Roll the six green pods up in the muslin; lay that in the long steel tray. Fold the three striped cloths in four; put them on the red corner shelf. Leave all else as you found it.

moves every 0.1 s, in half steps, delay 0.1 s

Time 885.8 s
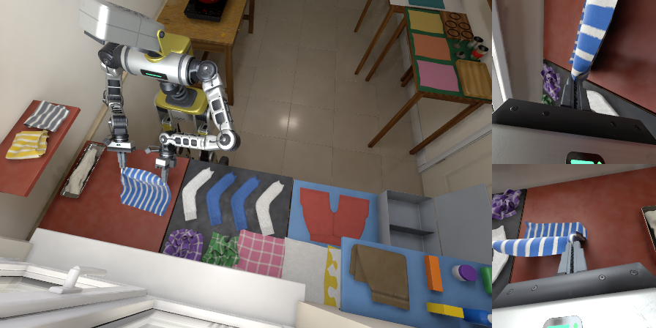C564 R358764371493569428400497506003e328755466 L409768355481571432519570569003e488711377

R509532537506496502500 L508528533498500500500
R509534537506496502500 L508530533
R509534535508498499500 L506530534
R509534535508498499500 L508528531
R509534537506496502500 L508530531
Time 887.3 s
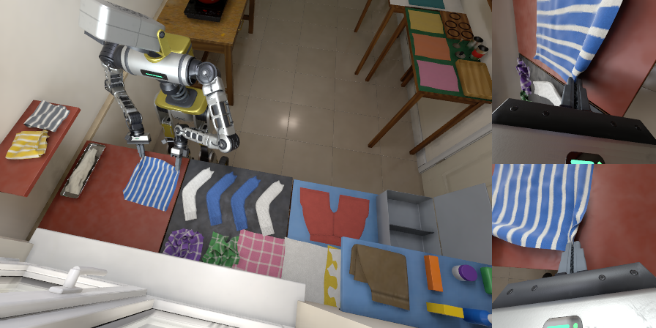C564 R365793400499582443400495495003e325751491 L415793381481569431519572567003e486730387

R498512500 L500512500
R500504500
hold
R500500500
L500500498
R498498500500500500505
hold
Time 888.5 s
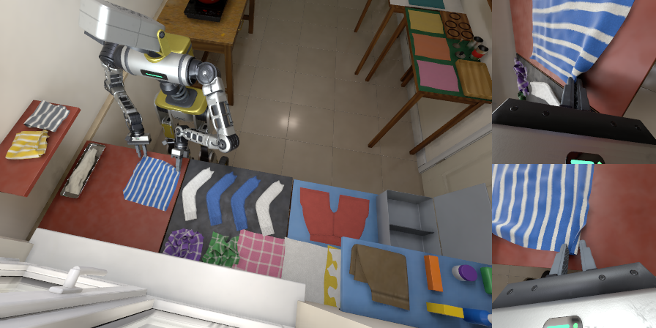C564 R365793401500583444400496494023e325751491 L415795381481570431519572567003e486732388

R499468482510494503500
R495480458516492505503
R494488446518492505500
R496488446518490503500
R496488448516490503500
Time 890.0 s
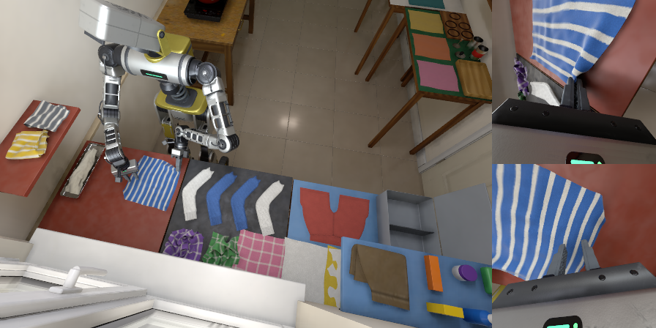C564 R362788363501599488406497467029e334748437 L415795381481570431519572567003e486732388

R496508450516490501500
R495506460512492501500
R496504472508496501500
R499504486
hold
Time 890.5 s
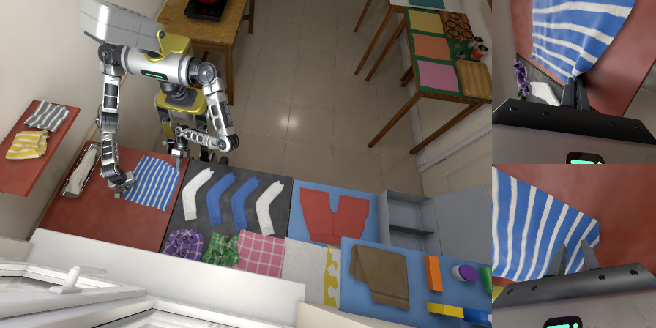C564 R361790352500600501408500460029e340739422 L415795381481570431519572567003e486732388

R498500500500500500500
hold
R500504500
R500522502
R500538502
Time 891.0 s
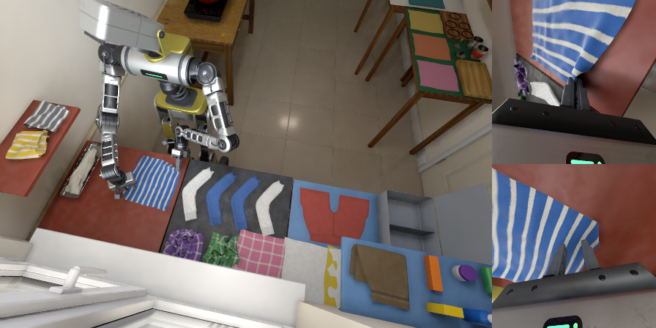C564 R361791352500600501408500460029e341739421 L415795381481570431519572567003e486732388

R500528500
hold
hold
R500502500
R500510500
R500518500
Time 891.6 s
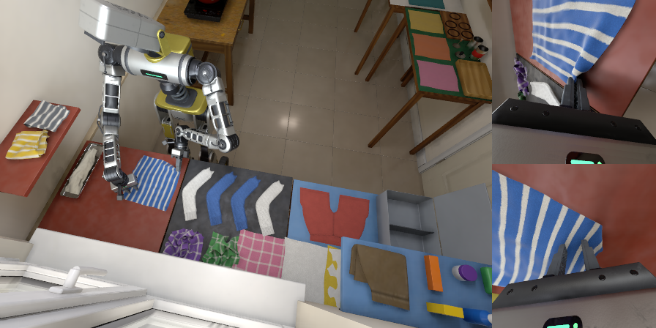C564 R361796352500600501408500460029e342739422 L415795381481570431519572567003e486731388

R500516500
R500512500
hold
hold
hold
R500510502500500500497
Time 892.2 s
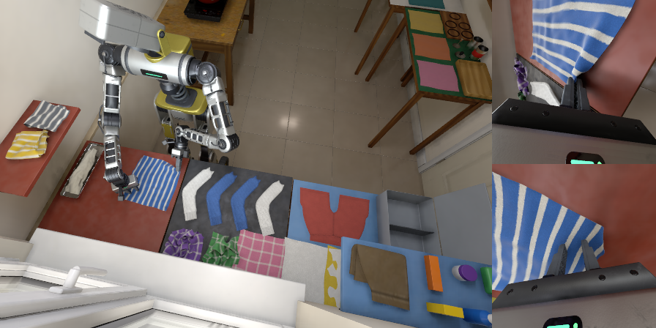C564 R361798352500600500408500460029e342739421 L415795381481569431519572567003e486731388

R500508502
hold
hold
R498508502502500500495
hold
R498508502500500500496
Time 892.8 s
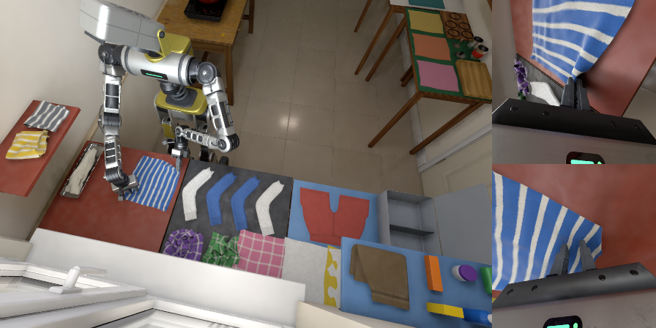C564 R361798352500600500408500460021e342740421 L415795381481570431519572567003e486732388

hold
R498510502502500500496
hold
R500508502500500500496
hold
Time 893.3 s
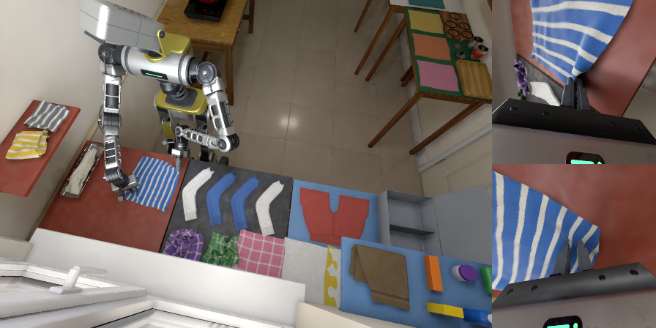C564 R361798352500600500408500460014e342739421 L415795381481569431519572567003e486731388

R498510502502500500497
hold
R498510504500500500497
hold
hold
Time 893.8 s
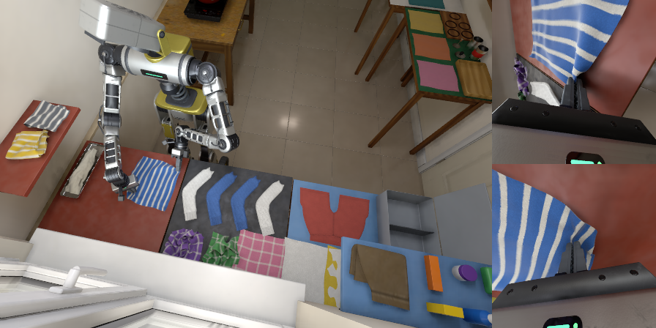C564 R361798352500600500408500460002e342740422 L415795381481570431519572567003e486731388

hold
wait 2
R498506504501500508500
R500500504497500514500
R502492504492500521500
R502484504488500527500
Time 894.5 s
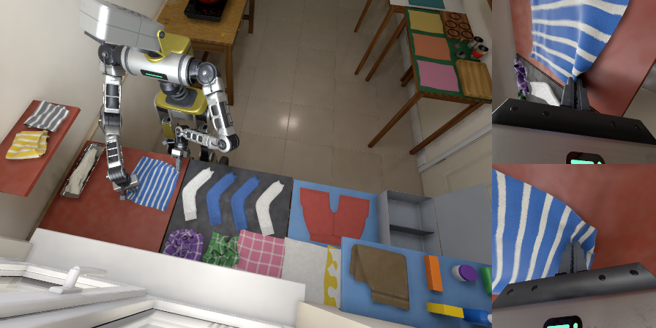C564 R361798352493600498409492460002e343740422 L415795381481570431519572567003e486732388

R502480502488500529500
R502480502488500529500
R500484500488500529500
R500488500488500529500
R500490500488500527500
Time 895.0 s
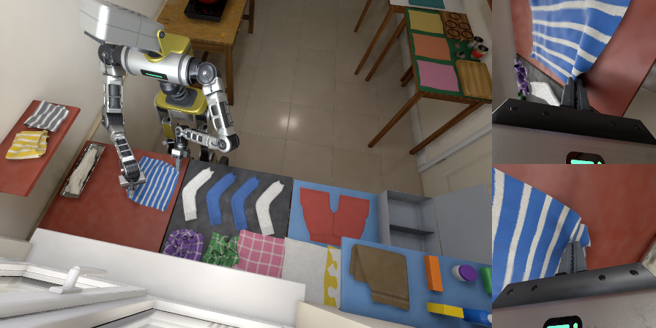C564 R362793353466593486415463462002e344742423 L415795381481570431519572567003e486731388

R500490500488500527500
R500488500488500529500
R500488500488502529500
R500488500488500529500
R502488500488500527500
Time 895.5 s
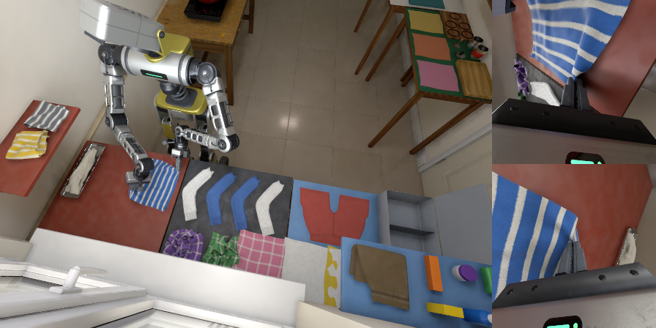C564 R362790353443578476428438469002e348742423 L415795381481570431519572567003e486731388

R500490500490500521500
R500492500493500515500
R500496500497500508500
hold
hold
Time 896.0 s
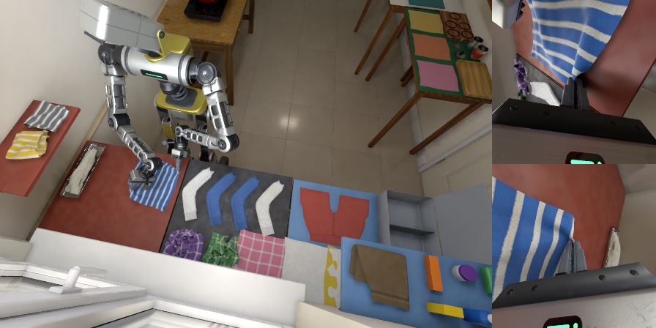C564 R362788353432567471439426473002e351742422 L415795381481570431519572567003e486731388

hold
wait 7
R502492502498500504500
R504482504495500510500
R508470503493500517500
R508466503493500519500
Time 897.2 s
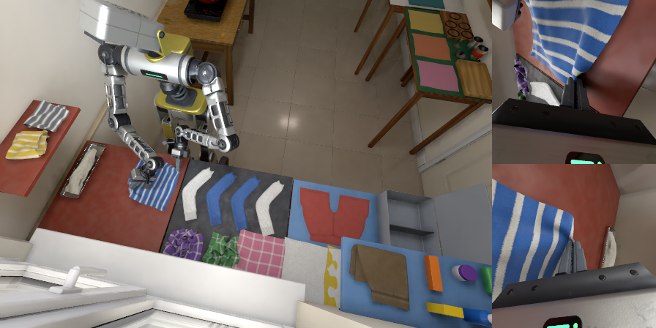C564 R363785354428563469443422475002e352742422 L415795381481570431519572567003e486731388

R506472502493500515500
R504480502495500510500
R502490502498500506500
hold
R500500500
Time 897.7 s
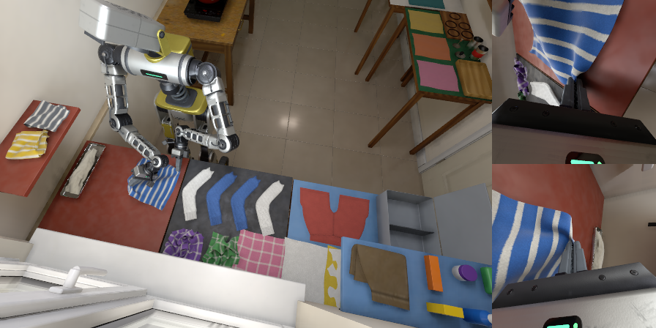C564 R364779354422554467451416478002e354741421 L415795381481570431519572567003e486732388

hold
R498502498498500502500
R487510493496500506500
R485520489495498508500
R520534503500498498500
R560546520507500485500
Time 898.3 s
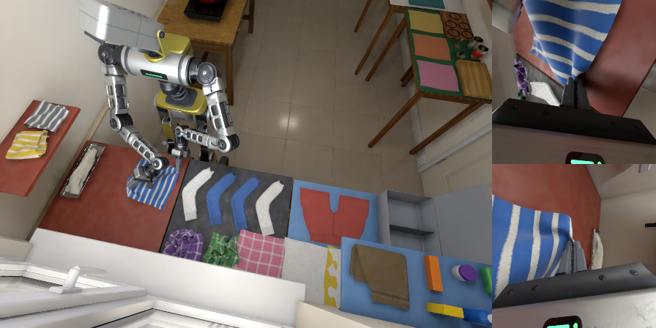C564 R362783353421550465454413480002e354741421 L415795381481570431519572567003e486732388

R560546520510500475500
R537540511512500471500
R516524505508500479500
hold
hold
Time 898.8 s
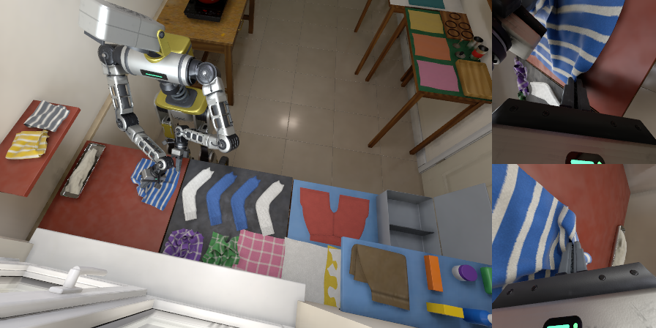C564 R373792356432567470439425474002e361743423 L415795381481570431519572567003e486732388

hold
R492500499504500494500
R486498497507500485500
R480496495510500479500
R476494496512500475500e456496499
R475496494512500471500
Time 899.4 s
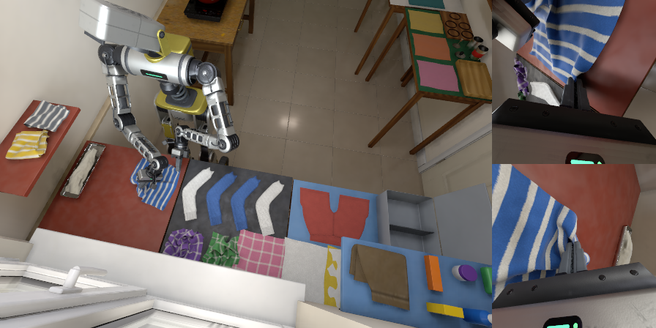C564 R371792356439574473432433470002e356743423 L415795381481570431519572567003e486732388

R479500493512500471500
R483504493512500471500
R485506493512500473500
R485508493512500473500
R486508495512500471500
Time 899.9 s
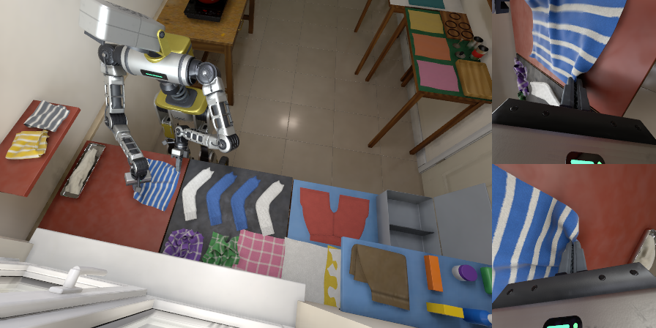C564 R365792354461591483417458464002e347742423 L415795381481570431519572567003e486731388

R488508495512500471500
R490510495512500471500
R492512497512500471500
R492512497512500473500
R494508496508500479500
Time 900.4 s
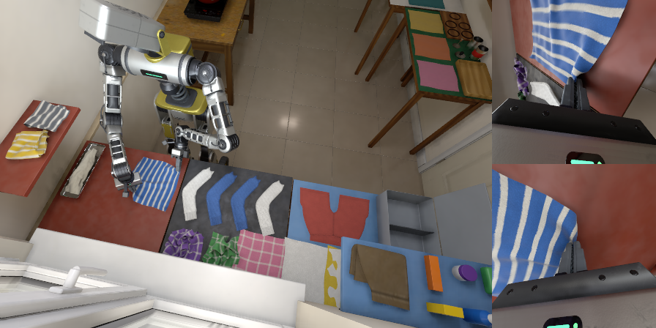C564 R362795353488599494409487460002e343741423 L415795381481570431519572567003e486731388

R498504498507500485500
hold
R500502500
hold
hold
hold
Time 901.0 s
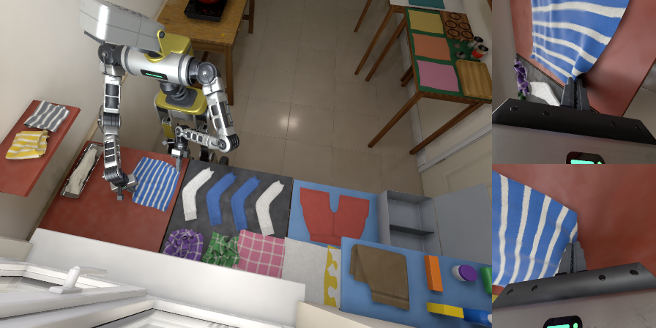C564 R361796352499600500408499460002e342740422 L415795381481570431519572567003e486731388

R500490502498500504500
R500476502495500510500
R502464502493500517500
R504458502492500521500
R504462500488500525500
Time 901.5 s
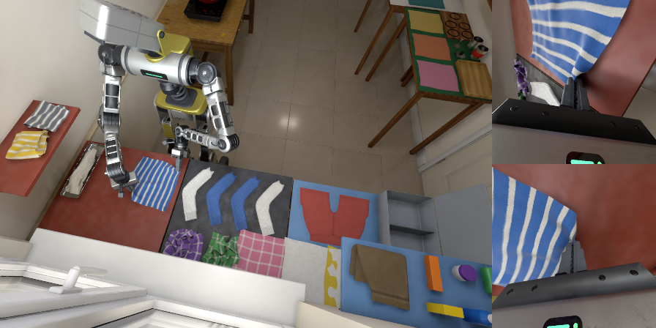C564 R361790352490599495409489460002e342740422 L415795381481570431519572567003e486731388

R504470502486500529500
R504476502486500533500
R506476502488500533500
R506476502486500531500
R504480502486500531500
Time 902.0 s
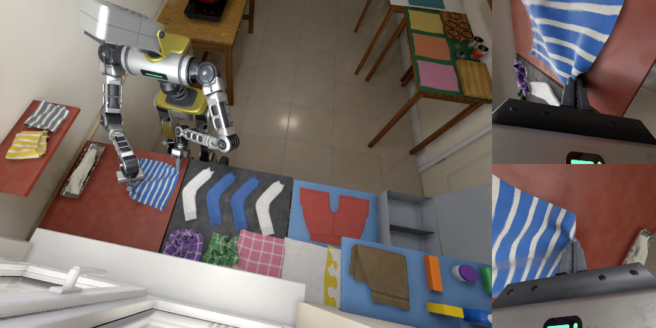C564 R363782353462591483417459463002e343740422 L415795381481570431519572567003e486731388

R502486502486500533500
R500490500486500533500
R500494500486500531500
R500494500486500531500
R502494500486500533500
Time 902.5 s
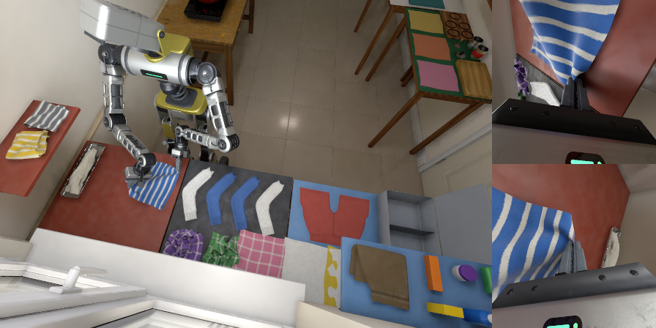C564 R363779353437572472434431471002e347740421 L415795381481570431519572567003e486731388

R502492500486500531500
R502494502490500525500
R500496500493500517500
R500498500497500508500
hold
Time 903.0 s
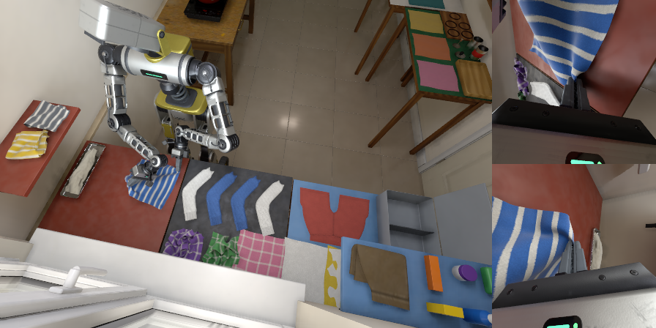C564 R364777353422553466452415479002e353740420 L415795381481570431519572567003e486731388

hold
R492504497
R494514498
R540544519507500485500
R589568540514500469500e547516517
R585560536517500461500e531514516
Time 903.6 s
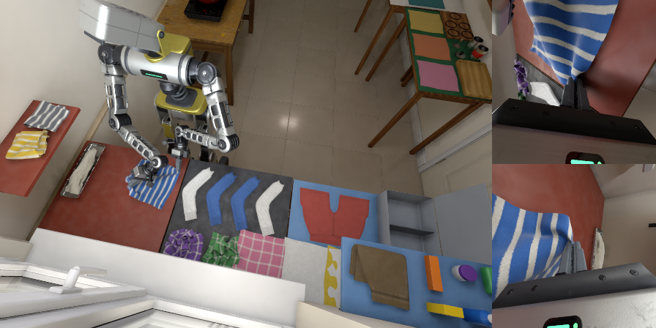C564 R366782355425557467448418477002e355741421 L415795381481570431519572567003e486731388

R552540522517500459500e505510512
R523520510512500473500
hold
R502500500500500498500
hold
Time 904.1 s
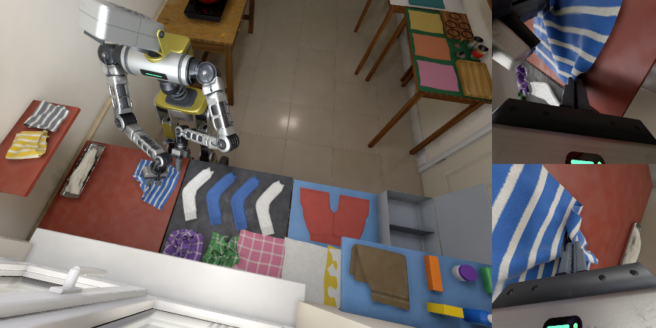C564 R379791360442578475429437468002e359743424 L415795381481570431519572567003e486731388

R498500500
hold
hold
R496496498498500506500
R494492498497500512500
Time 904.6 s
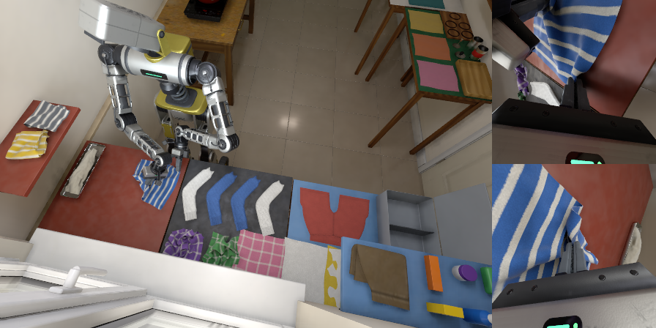C564 R379791360442578474429437469002e358743424 L415795381481570431519572567003e486731388

R490488495493500517500
R483486493490500521500
R479490492490500523500
R479494492492500521500
R485496493493500517500
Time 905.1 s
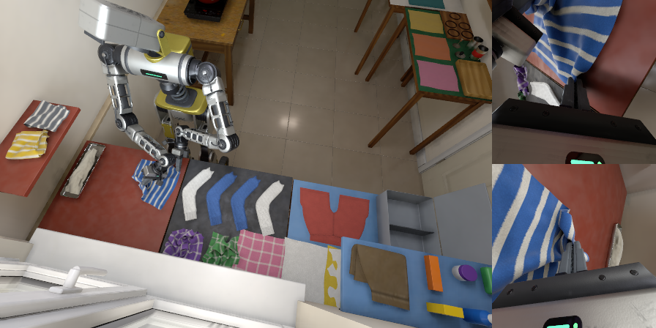C564 R375789359429564469442423474002e360742423 L415795381481570431519572567003e486731388

R490498495495500512500
hold
hold
hold
R496504498504500494500
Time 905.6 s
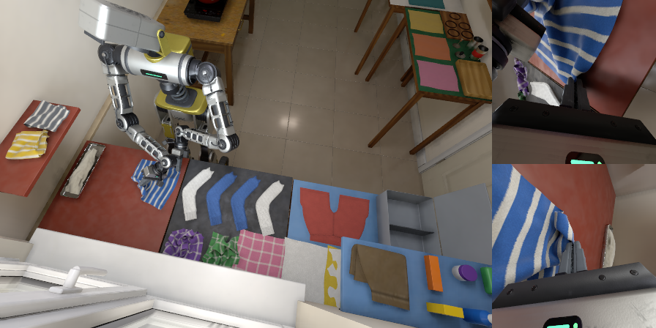C564 R373788358425557467448418477002e361742422 L415795381481570431519572567003e486731388

R492506497507500485500
R488508495508500477500
R488512495512498471500
R488512495514498469500
R487510493512500469500
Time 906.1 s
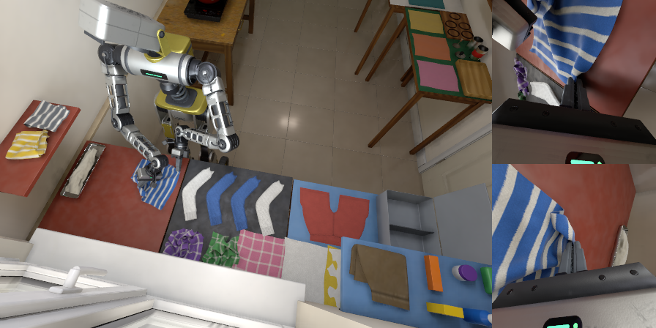C564 R370790356438573472433432470002e355742423 L415795381481570431519572567003e486731388

R485510493512500469500
R486510495514500469500
R486508495514500469500
R487508493514500469500
R487508493514500469500
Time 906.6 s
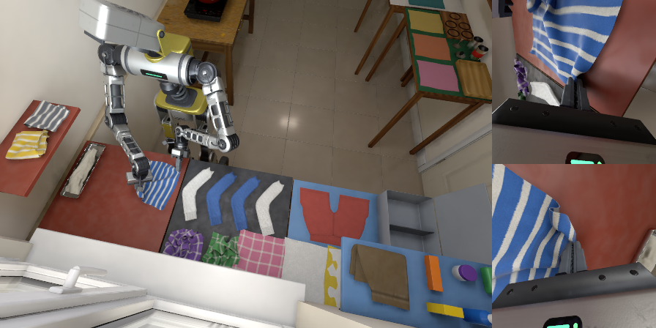C564 R367793355463591483417459463002e347743424 L415795381481570431519572567003e486731388

R485508493514500469500
R488506495512500469500
R490506495512500469500
R490506497514500469500
R490506497514500471500
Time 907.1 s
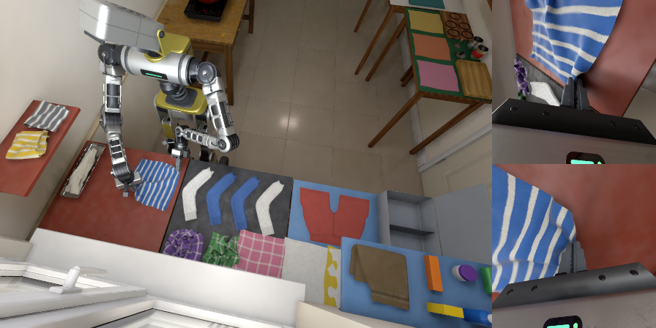C564 R363795353492600495409491460002e343741423 L415795381481570431519572567003e486731388

R490506495514500471500
R492506497514500471500
R494504496510500477500
R496502498507500483500
hold
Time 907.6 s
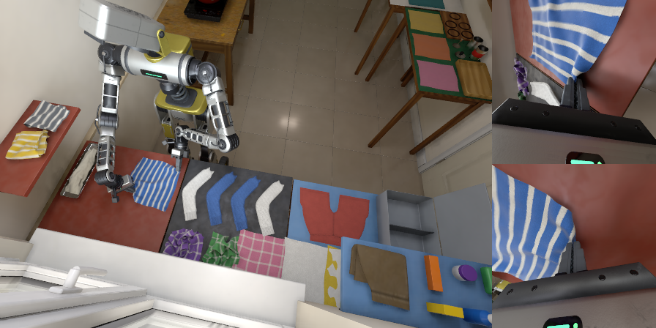C564 R361796352517598507410518460002e341737420 L415795381481570431519572567003e486731388

hold
hold
R500490500502500496500
R502478500503500490500
R502466500507500485500
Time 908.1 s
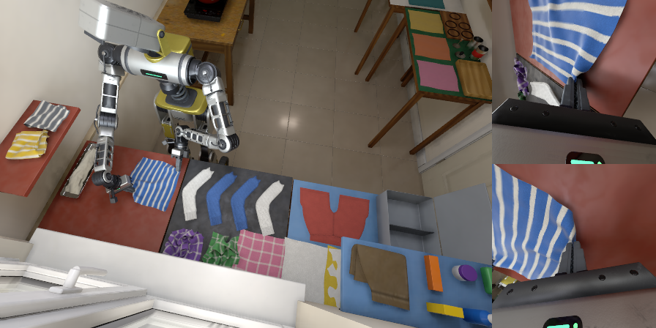C564 R361795352521597509411523460002e341736419 L415795381481570431519572567003e486731388

R504458504509500485500
R510454503505500490500
R512456505
R515460507
R519466511
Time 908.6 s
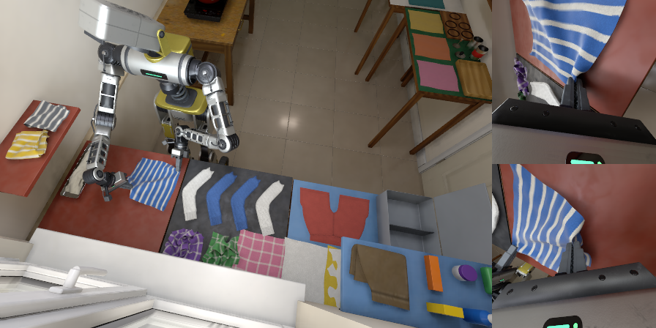C564 R363783353530595513413532462002e339734418 L415795381481570431519572567003e486731388

R529476512500500502500
R535486515498500504500
R539490517498500506500
R539494517498500506500
R539498517496500506500
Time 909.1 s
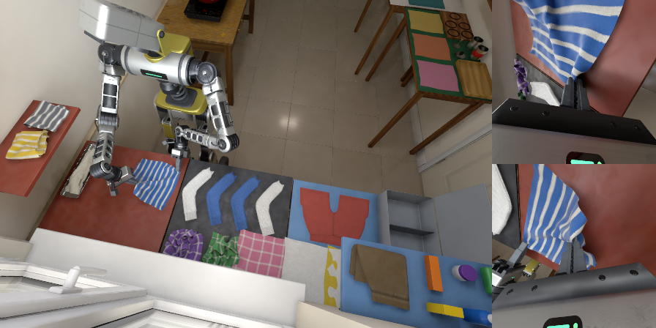C564 R372778357526596511412528461002e341737420 L415795381481570431519572567003e486731388

R537504517497500508500
R537506515497500510500
R537508515495500510500
R537508515495500512500
R537510515495500512500e512508505
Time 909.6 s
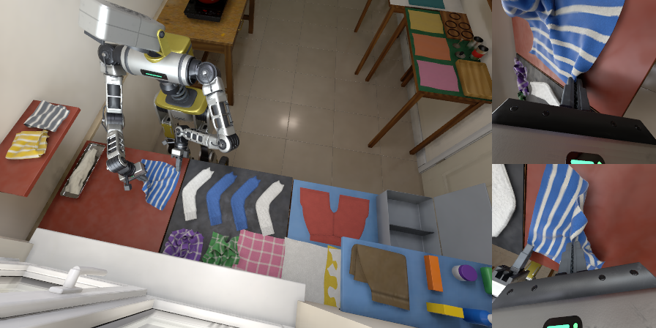C564 R382779362517598507410519460002e346741422 L415795381481570431519572567003e486731388

R535516515495500510500
R531522514495500510500
R529524514495500512500
R529528514495500512500
R525532510495500512500
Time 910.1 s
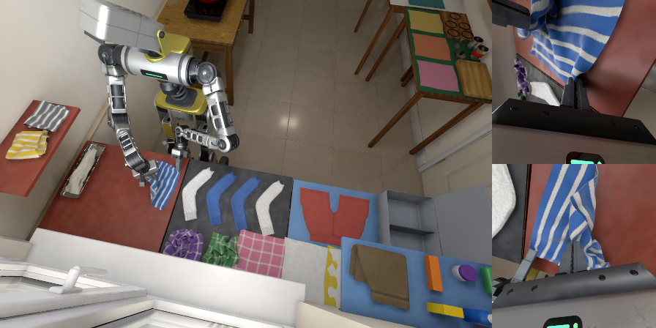C564 R392784366505600502409506460002e351744424 L415795381481570431519572567003e486731388

R519534509495500512500
R515528507495500508500
R510520503496500506500
R504510502
hold
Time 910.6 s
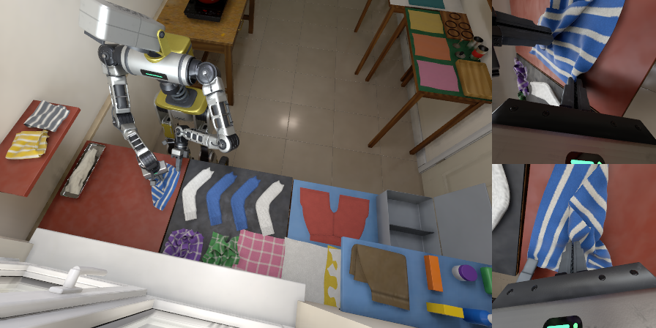C564 R396792368496600499408496460002e355745426 L415795381481570431519572567003e486731388

hold
hold
R500500500500498500510
R502498500500498498514
hold
R500496500
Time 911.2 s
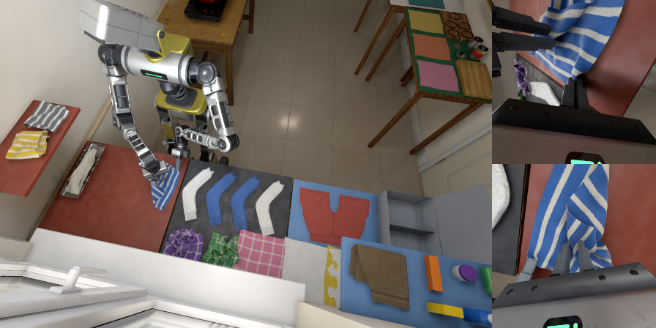C564 R396792368497600498409497459016e355745426 L415795381481570431519572567003e486731388

R498488500502500500500
R496480498502500498500
R490474495502500496500
R479474492502500496503
R469482486
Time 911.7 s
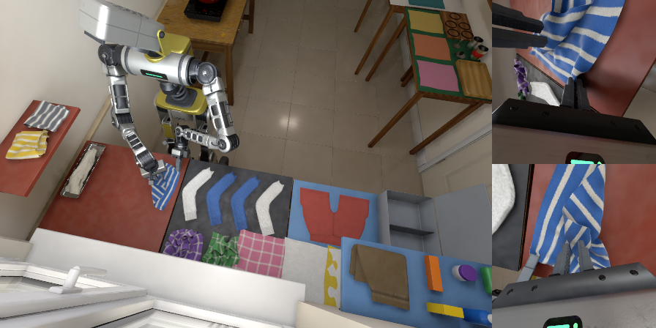C564 R395788367499600499409499459016e354745425 L415795381481570431519572567003e486731388

R465490485
R477494490
hold
hold
hold
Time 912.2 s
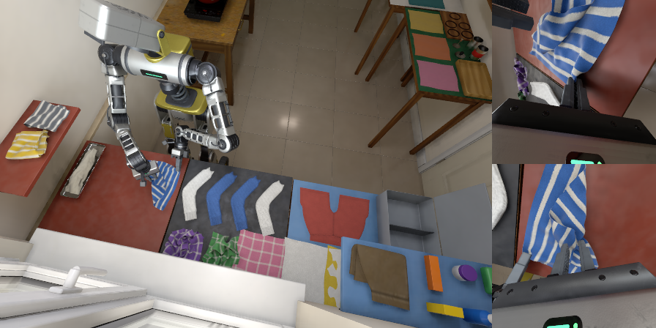C564 R389785364500600500409500459019e350743424 L415795381481570431519572567003e486731388

R498502498502500494497
R494504496505502488493
R490508495509502483500
R489508491509500481497
R487508491508500479500
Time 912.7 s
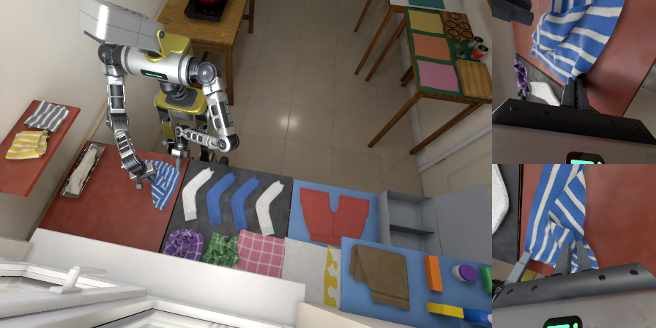C564 R387786363510599504409511460008e349743424 L415795381481570431519572567003e486731388

R487508491510500477500
R487506491510500477500
R489506491508500479492
R489508491508500479500
R489510493508500477500
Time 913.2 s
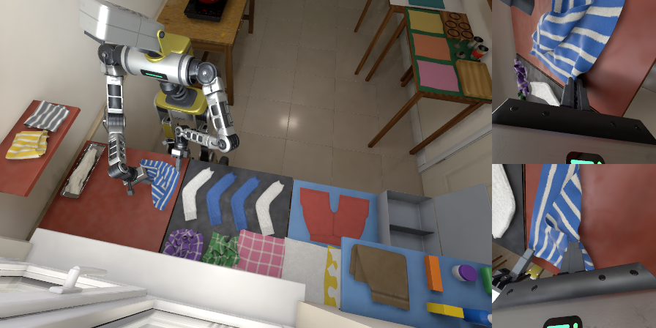C564 R384788361530594514414533462000e347742423 L415795381481570431519572567003e486731388

R496514496509500481500
R504518502507500485500
R510518503505500488500
R512518505503502492500
R517510507502500496500
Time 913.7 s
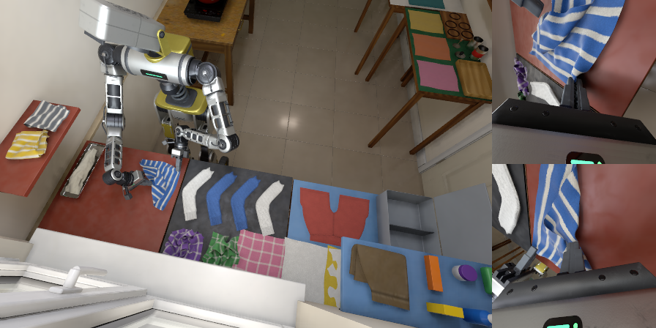C564 R384792361545587520420549465000e348740421 L415795381481570431519572567003e486731388

R519506509
R519502511500500500500
R519498511
R519494513
R517490511
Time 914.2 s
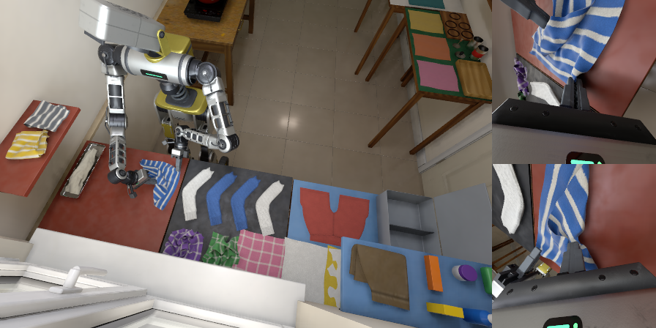C564 R389793363546587520421550465000e349742422 L415795381481570431519572567003e486731388

R515490511
R517490511
R519490511
R517490511
R517494511500500502500
